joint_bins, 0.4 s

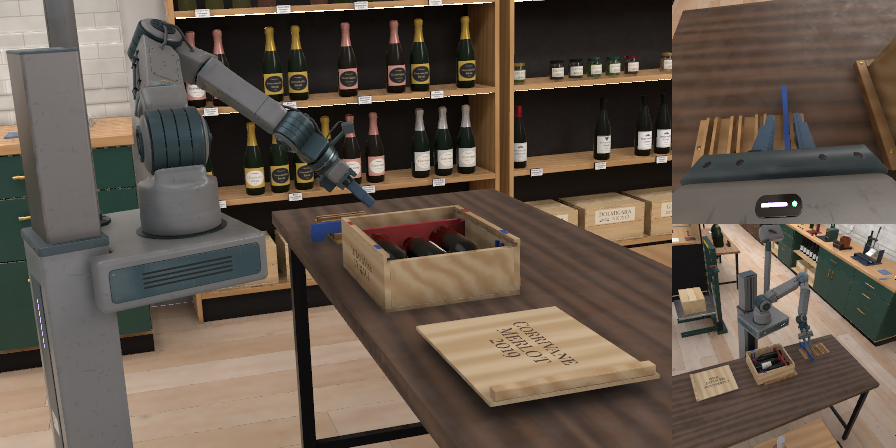R joints -80 63 -68 137 -42 -29 -75, 519 95 907, 66 -18 -73, -27 -96 0, 26. Torso joints 552. Base. Camera -412 -1408 1306, 48 84 -25, 86 -50 -5

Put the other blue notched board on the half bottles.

140 155 140 117 146 115 131 59 128 128 128 128
